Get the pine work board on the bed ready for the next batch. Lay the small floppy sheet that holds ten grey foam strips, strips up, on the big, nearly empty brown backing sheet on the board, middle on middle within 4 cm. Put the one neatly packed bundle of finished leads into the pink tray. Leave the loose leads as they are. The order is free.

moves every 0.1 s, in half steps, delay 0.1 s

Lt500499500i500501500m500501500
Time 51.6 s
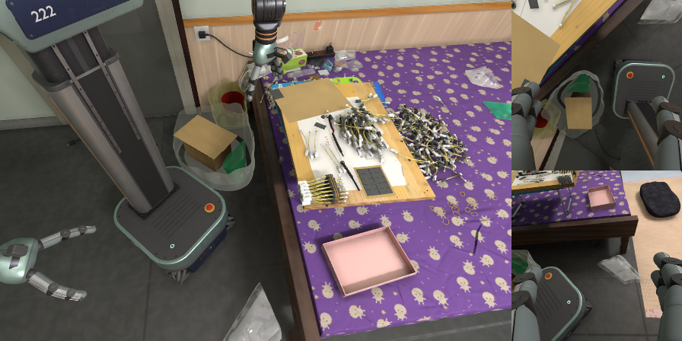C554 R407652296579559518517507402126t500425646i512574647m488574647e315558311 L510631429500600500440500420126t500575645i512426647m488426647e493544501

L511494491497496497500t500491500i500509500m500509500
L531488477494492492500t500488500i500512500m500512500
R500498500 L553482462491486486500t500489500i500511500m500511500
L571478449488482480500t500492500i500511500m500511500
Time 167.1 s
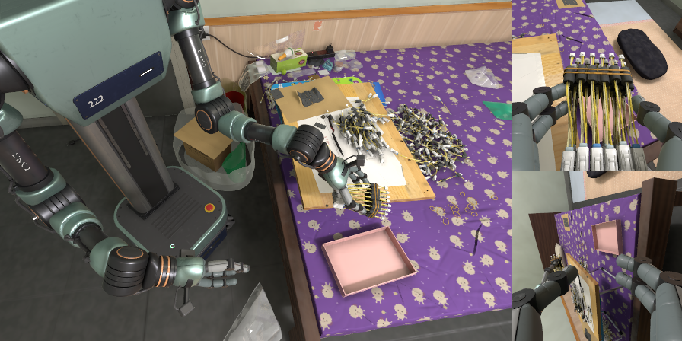C554 R493658291586550512450587495044t500469645i512531646m488530646e380647329 L576655343574564479476497403070t500548645i512459647m488462647e473638403

hold
L510488487500494500500
L522476474500488500500
L533464460499480499500
L537458452500474500500
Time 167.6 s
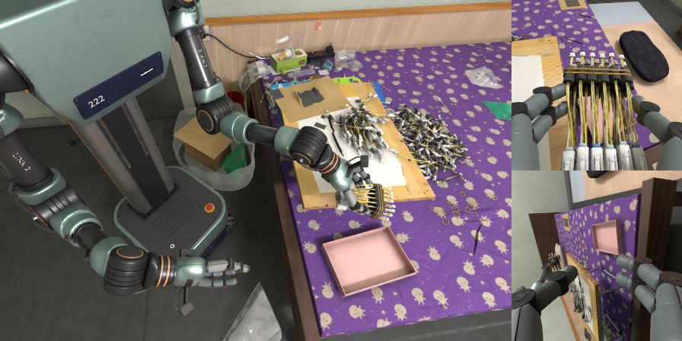C554 R493658291586550512450587495044t500469645i512531646m488530646e380647329 L579652339575564483481497402070t500548645i512459647m488462647e477633396

L538450448500470500500
L537448447500470500500
L533452451497470500500
L527456460497472500500
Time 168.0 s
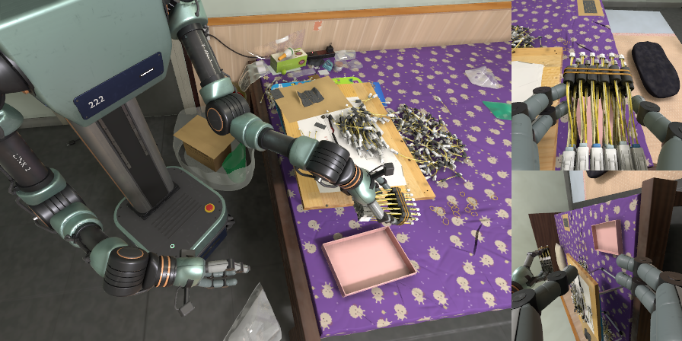C554 R493658291586550512450587495044t500469645i512531646m488530646e380647330 L588643329577564500502497400070t500548645i512459647m488462647e489616383

L520464467500476500500
R499498501 L516468471500480500500
L510480484500486500500
hold
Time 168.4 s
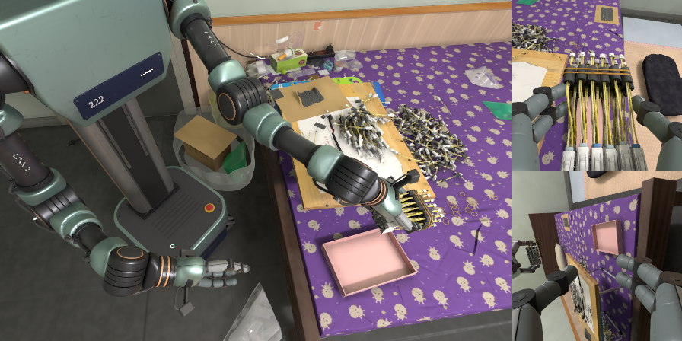C554 R493658291586550512450587495044t500469645i512531646m488530646e380647330 L592636322576564512519496402070t500548645i512459647m488462647e497597376

hold
hold
hold
hold
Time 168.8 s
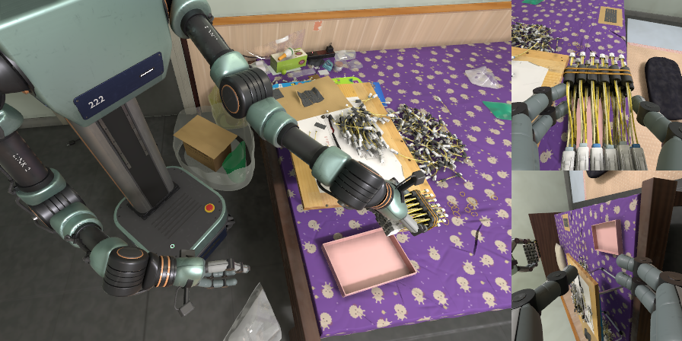C554 R493658291586550512450587495044t500469645i512531646m488530646e380647330 L593636322575564513520496402070t500548645i512459647m488462647e497597375

hold
L496496504
hold
hold
hold
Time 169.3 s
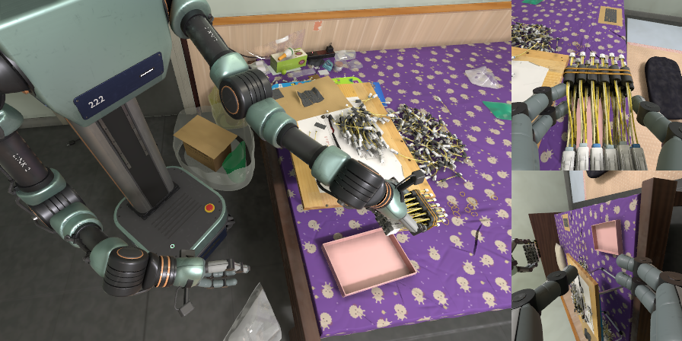C554 R493658291586550512450587495044t500469645i512531646m488530646e380647329 L592636322575564513520496402070t500548645i512459647m488462647e497597376

L499498501
R499502501 L499502501
R499510501e504510498 L497508503e503506500
R499518501e504520498 L497516503e500520500
R499524501e504530498 L497524503e501526499
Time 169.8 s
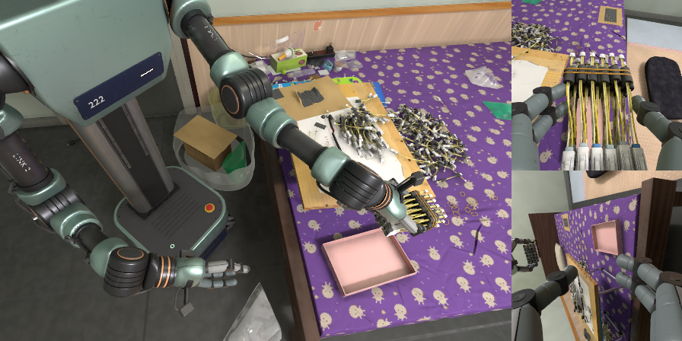C554 R493660291586550512450587495044t500469645i512531646m488530646e380649330 L592638322575564513520496402070t500548645i512459647m488462647e497599375

R500530500e504534498 L497530503e503530500
R499536501e504538498 L497536503e503536500
R499542501e503542500 L497542503e503538500
R499550501e501544501 L497548503e503538500
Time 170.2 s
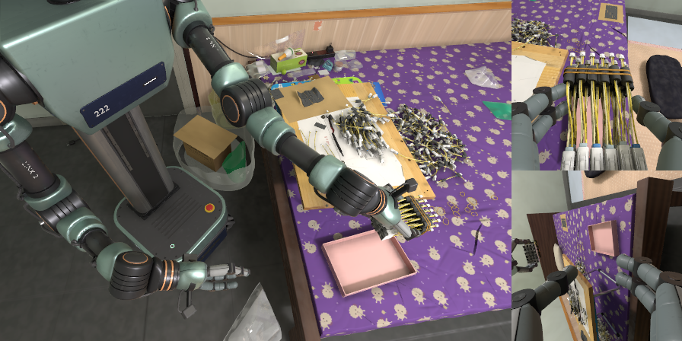C554 R493667291586550512450587495044t500469645i512531646m488530646e380657330 L592645322575564513520496402070t500548645i512459647m488462647e497607375

R499550501e501542501 L500548503e503538500
R499546501e503542500 L500544503e503538500
R499546501e503544500 L499544504e503540500
R500542503e503544500 L497540503e501540499
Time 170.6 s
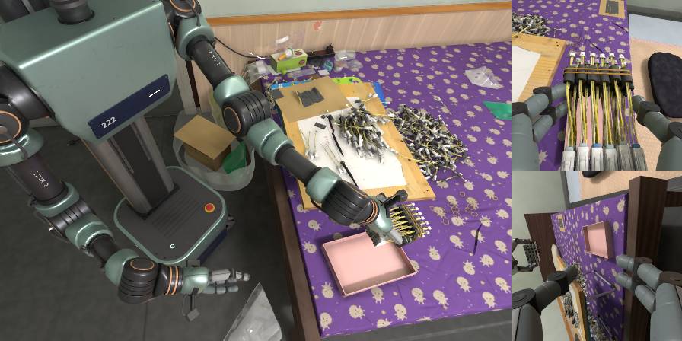C554 R493676291586550512450587495044t500469645i512531646m488530646e379663330 L593654322575564513520496402070t500548645i512459647m488462647e497613376

R500540503e503544500 L497540503e501540499
R499538501e504544498 L499536501e501540499
R499542501e503544497 L499542501e501540499
R499542501e503544497 L497542503e501542499
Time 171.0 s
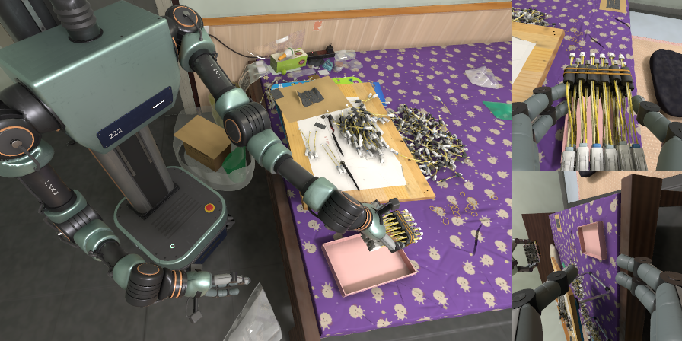C554 R493685291586550512450587495044t500469645i512531646m488530646e380673330 L593663322575564513520496402070t500548645i512459647m488462647e497623376

R499544501e503544500 L497542503e501542499
R499540501e503542497 L499538501e501540499
R499542501e501544499 L499540501e501540499
R500542500e504544498 L497540503e501542499
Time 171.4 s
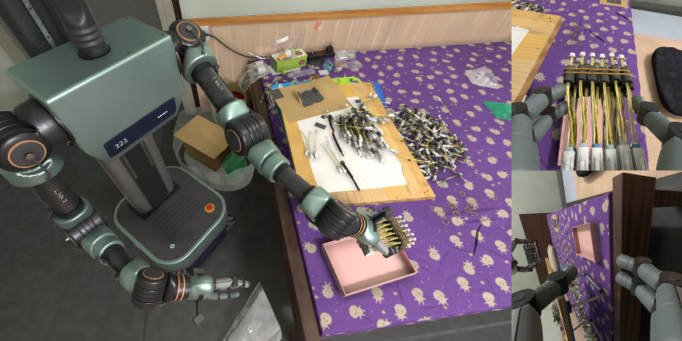C554 R493696291586550512450587495044t500469645i512531646m488530646e380684330 L593674322575564513520496402070t500548645i512459647m488462647e497634376

R500544500e503544500 L497544503e501542499
R499542501e503544500 L497542503e501540499
R499540501e503544500 L499540501e501540499
R499542501e503544500 L499540501e501540499
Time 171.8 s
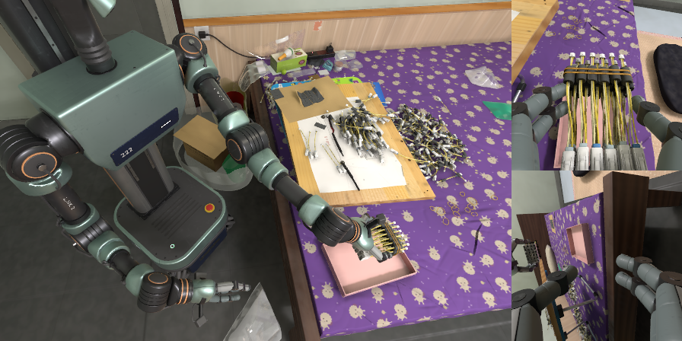C554 R493705291586550512450587495044t500469645i512531646m488530646e380693330 L592683322575564513520496402070t500548645i512459647m488462647e497643375

R499542501e504544498 L497542503e501542499
R499540501e503542500 L497538503e500540500
R499538501e504542498 L497536503e501538499
R500540500e503542500 L499540501e503538500
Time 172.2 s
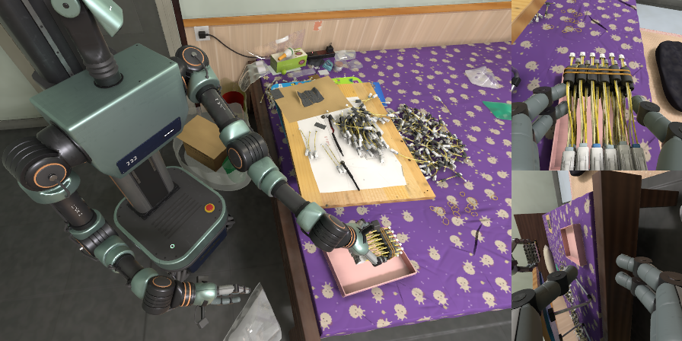C554 R493714291586550512450587495044t500469645i512531646m488530646e380702330 L592692322575564513520496402070t500548645i512459647m488462647e497652375

R500542500e504544498 L500540503e503540500
R500540500e503544500 L500540503e503540500
R499542501e503544500 L497542503e500542500
R499542501e503542500 L497542503e500540500
